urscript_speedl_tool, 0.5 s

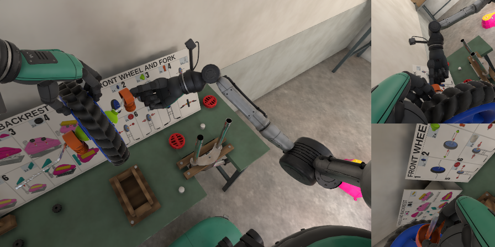R -121 441 380, -92 -14 -37, -28 90 33, 6, tips 16 31 124, 16 60 125, 6 44 74, -10 40 66, -21 39 59. L -197 336 260, -4 100 6, -74 1 -67, 44, tips 15 -17 125, 21 -76 126, 4 -76 125, -12 -75 122, -28 -71 109. Base. Camera 804, 5 84 54, 100 -5 0

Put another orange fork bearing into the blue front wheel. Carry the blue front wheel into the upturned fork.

speedl(in_tool([-0.042, -0.013, 0.047, 0.00, 0.00, 0.00]), a=5) # right
rq_move(246) # right
set_thumb([0.002, 0.016, -0.002]) # right
set_index([0.002, -0.016, -0.004]) # right
set_middle([-0.001, 0.000, -0.004]) # right
set_ring([0.000, 0.000, -0.005]) # right
set_little([-0.001, 0.001, -0.003]) # right
speedl(in_tool([0.000, 0.000, 0.000, 0.00, 0.00, 0.00]), a=5) # left
rq_move(177) # left
set_thumb([0.003, 0.000, 0.000]) # left
set_index([0.000, 0.000, 0.000]) # left
set_middle([0.001, -0.002, 0.002]) # left
set_ring([0.000, 0.000, 0.000]) # left
set_little([0.000, 0.000, 0.000]) # left
set_base([0.000, 0.000, 0.000])
